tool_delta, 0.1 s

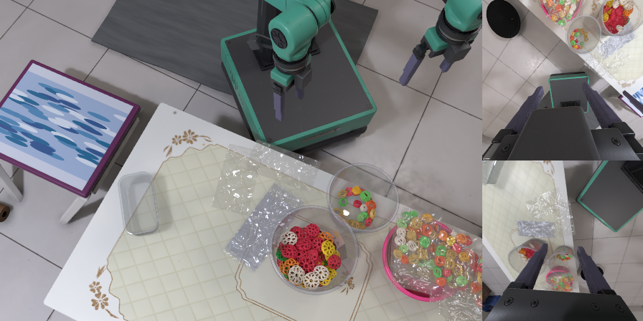R 118 962 510, 8 99 -13, 64 5 77, 60. L 376 856 526, 0 100 0, -94 0 -35, 80. Camera 1282, 1 93 37, 100 -1 0

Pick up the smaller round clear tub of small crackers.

R470514511500495484497 L499485500500500500500
